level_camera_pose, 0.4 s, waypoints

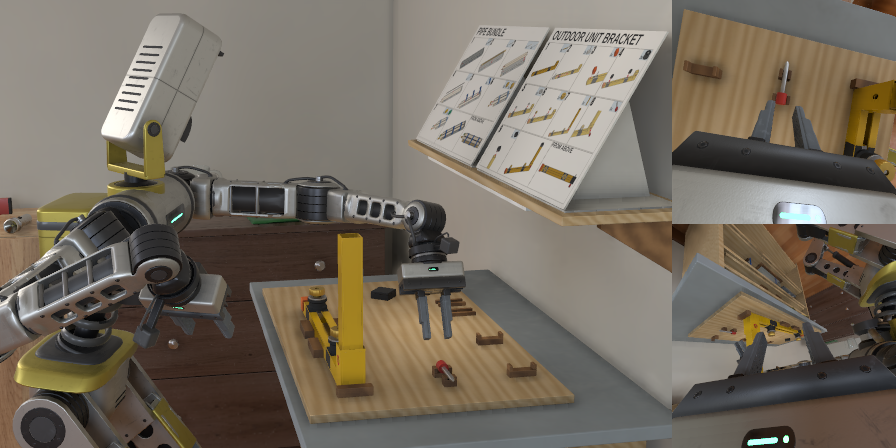R -189 443 1351, 21 70 69, -96 0 29, 51. L 171 544 1623, 7 87 -49, -99 0 -14, 26. Base. Camera 1431, 0 21 98, 100 1 0
R453611588521570569404500529051 L543636656507587451401500486026 B500500500

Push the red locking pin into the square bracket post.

R453611588520570569404500528051 L544636654508586450401500484026
